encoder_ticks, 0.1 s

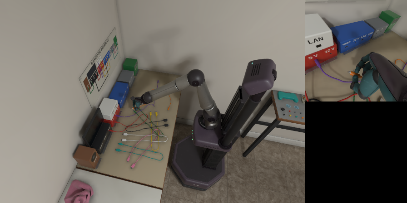R joints -3 27 1 101 -45 26 106, 621 3 75, 26 30 -92, 54 -84 -12, 1, tips 18 34 106, 19 55 108, 7 45 63, -10 43 56, -22 42 51. Torso joints 587. Base. Camera 287 805 1220, 14 -61 -78, -97 -23 0
2015,2360,2061,3200,1537,2343,3258,1,18,34,106,19,55,108,7,45,63,-10,43,56,-22,42,51,587,0,0,2048

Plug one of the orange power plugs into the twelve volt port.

1932,2434,2013,3119,1535,2440,3420,1,18,37,105,19,52,106,7,44,64,-10,42,57,-21,42,52,587,0,0,2048
